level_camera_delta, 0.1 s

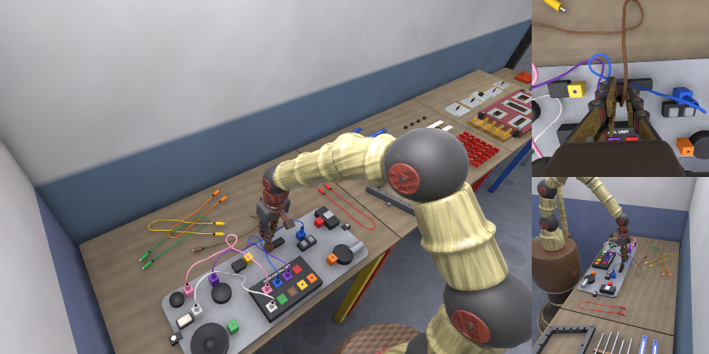R 60 843 587, -3 100 5, 81 -1 58, 12. Base. Camera 1755, 4 70 71, 100 -6 0

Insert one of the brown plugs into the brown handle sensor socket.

R500509501500500500494 B500500500
